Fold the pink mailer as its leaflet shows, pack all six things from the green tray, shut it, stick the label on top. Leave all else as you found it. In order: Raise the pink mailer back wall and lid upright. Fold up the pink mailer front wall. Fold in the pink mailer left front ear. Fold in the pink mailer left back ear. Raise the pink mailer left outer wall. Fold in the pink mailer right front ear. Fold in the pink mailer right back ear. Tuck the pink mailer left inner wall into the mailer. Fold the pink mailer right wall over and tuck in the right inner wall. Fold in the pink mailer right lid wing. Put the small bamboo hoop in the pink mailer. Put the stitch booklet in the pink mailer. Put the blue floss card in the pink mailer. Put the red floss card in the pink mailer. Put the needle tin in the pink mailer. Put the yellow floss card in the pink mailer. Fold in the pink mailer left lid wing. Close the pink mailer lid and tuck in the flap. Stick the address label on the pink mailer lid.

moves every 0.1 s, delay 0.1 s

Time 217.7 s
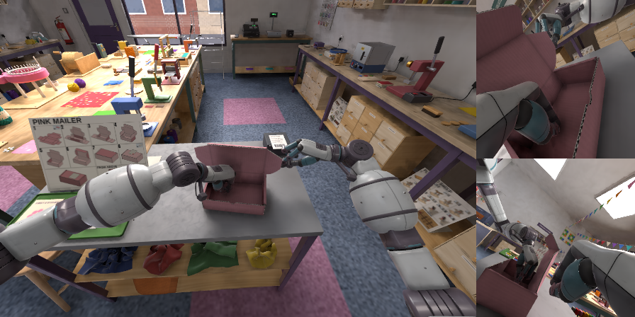C542 R544616377427567514434426513000t520547654i526562654m509554593e616631265 L487644366506599513422513438000t518446651i526436655m509444579e367599284 E500542

R497502487500503500500
R497504488500503500500
R496506489
R495507489499502500500
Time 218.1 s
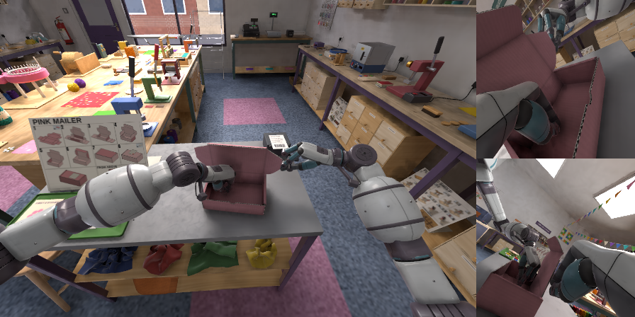C542 R543615371428567517434426516000t520547654i526562654m509554593e617633258 L487644366506599513422513438000t518446651i526436655m509444579e367599284 E500542

R494507489500503500500
R493507490500504500500e504505480
R490507490499505501500
R488506492499507501500
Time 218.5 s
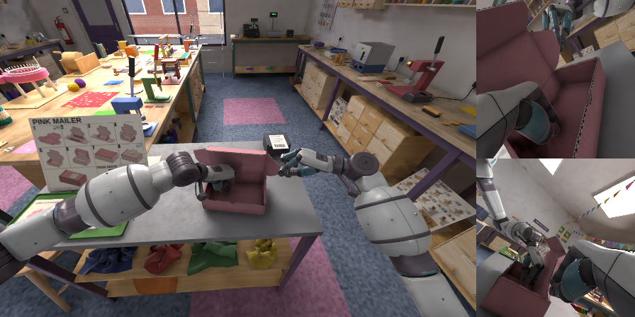C542 R540617365429568521435426518000t520547654i525562654m509554593e618636250 L487644366506599513422513438000t518446651i526436655m509444579e367599284 E500542

R484505495499510500500
R482503498500512500500
R481502501500513501500
R482502504501513502500t501505499
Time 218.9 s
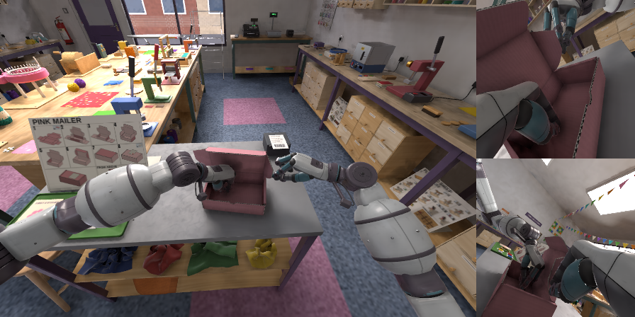C542 R535618362432568529438426527000t520546654i526562654m509554593e618638242 L487644366506599513422513438000t518446651i526436655m509444579e367599284 E500542

R488502505
R495502505500503501500
Ri499503501
hold
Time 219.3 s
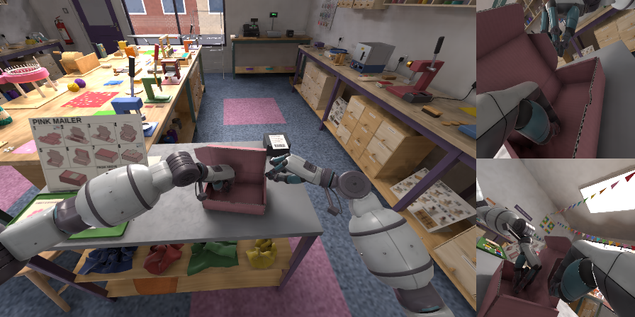C542 R530617362435566538443425533000t520546654i526562654m509554593e616641238 L487644366506599513422513438000t518446651i526436655m509444579e367599284 E500542

hold
Rt501506498i500498499m500500499
Rt502507498i501496499m500500498
Rt502510497i501492497m500500496
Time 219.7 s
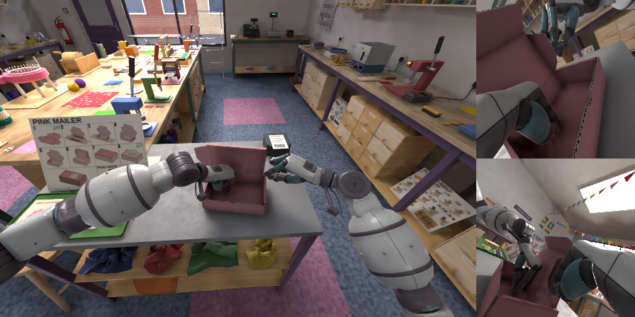C542 R530617362435566538443425534000t520549653i525565655m509554592e616641237 L487644366506599513422513438000t518446651i526436655m509444579e367599284 E500542

R499503504500501500500t502511497i501491497m500500496
R494503505501506501500m500500496
R489503505502512503500t502510497m500500496
R485503507503515505500i501493497m500500496
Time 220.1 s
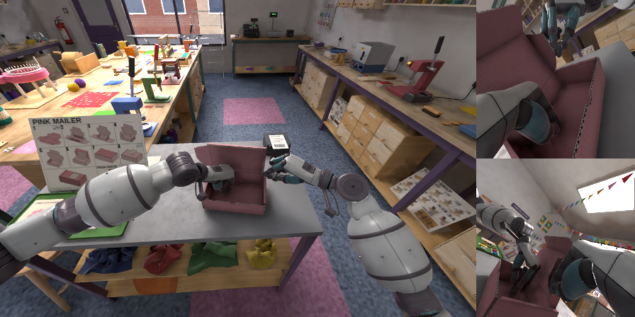C542 R529617363437565542446424536000t520550653i525564655m509554587e615641236 L487644366506599513422513438000t518446651i526436655m509444579e367599284 E500542

R485502509503517505500t502509498i501493498m500500496
R485501513504517505500t502510497i501492497m500500496
R486501515505516504500t502509497m500500496
R488501517505515504500t502507498i501495498m500501498
